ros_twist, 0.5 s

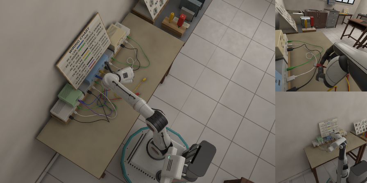R 552 -310 102, 35 -28 -89, -67 -74 -3, 0, tips 25 52 154, 27 81 157, 9 64 89, -15 61 79, -31 59 72. Base. Camera 137 379 1973, 12 -31 -94, -86 -52 6

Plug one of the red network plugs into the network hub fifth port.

twist: {linear: {x: 0.038, y: 0.002, z: 0.030}, angular: {x: -0.02, y: 0.00, z: 0.69}}
gripper: {position: 0.000}
thumb: {thumb_x: 0.000, thumb_y: 0.000, thumb_z: 0.000}
index: {index_x: 0.000, index_y: 0.000, index_z: 0.000}
middle: {middle_x: 0.000, middle_y: 0.000, middle_z: 0.000}
ring: {ring_x: 0.000, ring_y: 0.000, ring_z: 0.000}
little: {little_x: 0.000, little_y: 0.000, little_z: 0.000}
cmd_vel: {linear: {x: 0.000, y: 0.000}, angular: {z: 0.000}}
